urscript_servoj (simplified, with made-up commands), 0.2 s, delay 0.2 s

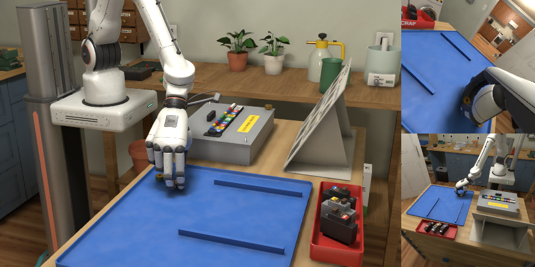R joints 31 25 119 -79 33 102, 497 -363 24, -1 0 -100, 18 -98 0, 18, tips 22 49 175, 33 87 177, 9 88 177, -14 57 87, -30 57 78. Torso joints 578. Base. Camera 950 -1406 599, -32 87 -36, 94 34 -2
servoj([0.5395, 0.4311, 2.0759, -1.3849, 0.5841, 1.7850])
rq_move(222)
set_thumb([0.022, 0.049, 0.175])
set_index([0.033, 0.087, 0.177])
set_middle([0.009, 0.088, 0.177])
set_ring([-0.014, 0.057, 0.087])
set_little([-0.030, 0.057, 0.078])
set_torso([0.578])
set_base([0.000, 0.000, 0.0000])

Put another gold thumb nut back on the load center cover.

servoj([0.5390, 0.4003, 2.0756, -1.3316, 0.5973, 1.7171])
rq_move(250)
set_thumb([0.022, 0.057, 0.173])
set_index([0.033, 0.083, 0.176])
set_middle([0.009, 0.084, 0.175])
set_ring([-0.014, 0.058, 0.082])
set_little([-0.030, 0.059, 0.073])
